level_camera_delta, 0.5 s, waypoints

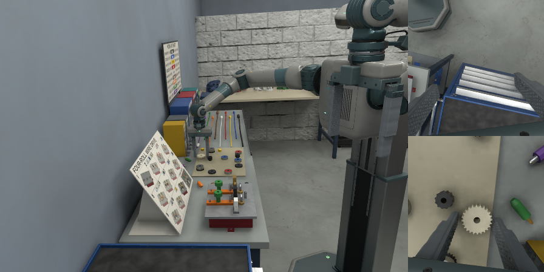R -51 656 1570, 0 100 0, -99 0 16, 60. L 315 234 603, 0 100 0, 31 0 -95, 128. Base. Camera 684, -2 33 94, 100 5 0

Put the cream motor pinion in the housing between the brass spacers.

R500500500500500500475 L500500500500500500500 B500500500
